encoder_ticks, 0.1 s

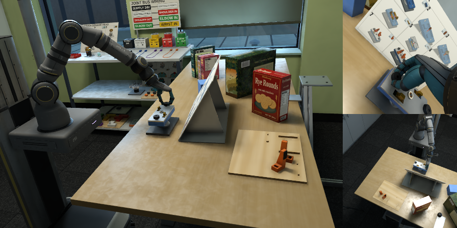R joints -38 28 -1 103 -48 25 76, 486 268 95, -2 1 -100, 100 4 -2, 18, tips 12 23 104, 20 54 106, 5 54 105. Torso joints 470. Base. Camera 892 -879 586, -29 86 -41, 96 28 -9
1613,2367,2037,3226,1496,2338,2908,18,12,23,104,20,54,106,5,54,105,470,0,0,2048

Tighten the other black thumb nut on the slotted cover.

1489,2474,1968,3059,1579,2649,3218,4,14,37,101,19,45,103,5,48,102,470,0,0,2048
